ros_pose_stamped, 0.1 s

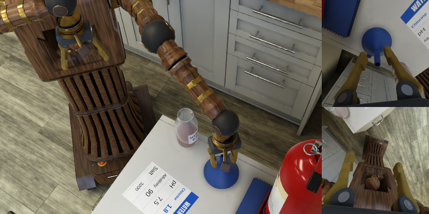R 359 66 394, 0 0 -100, 0 -100 0, 100. L 616 393 98, 4 0 -100, 0 -100 0, 44. Camera 1092 205 1187, -55 3 -83, 21 97 -10
right_pose: {position: {x: 0.3591, y: 0.0662, z: 0.3942}, orientation: {x: 1.000, y: 0.000, z: 0.000, w: 0.001}}
right_gripper: {position: 0.1000}
left_pose: {position: {x: 0.6155, y: 0.3933, z: 0.0982}, orientation: {x: 1.000, y: -0.001, z: 0.019, w: 0.000}}
left_gripper: {position: 0.0436}

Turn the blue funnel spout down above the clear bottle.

right_pose: {position: {x: 0.3587, y: 0.0661, z: 0.3942}, orientation: {x: 1.000, y: 0.000, z: 0.000, w: 0.001}}
left_pose: {position: {x: 0.6159, y: 0.3932, z: 0.0959}, orientation: {x: 1.000, y: -0.001, z: 0.020, w: 0.000}}
